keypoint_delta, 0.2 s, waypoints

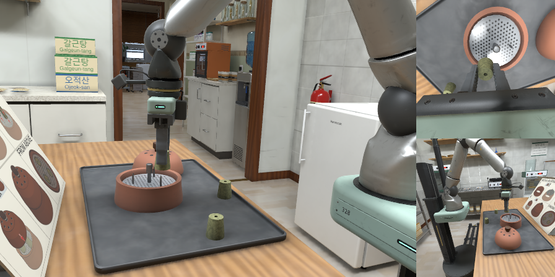R -82 191 669, 0 100 0, -1 0 100, 27. Camera 298, 1 22 98, 100 -5 0

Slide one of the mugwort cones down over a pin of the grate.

R497500500499499505499499496
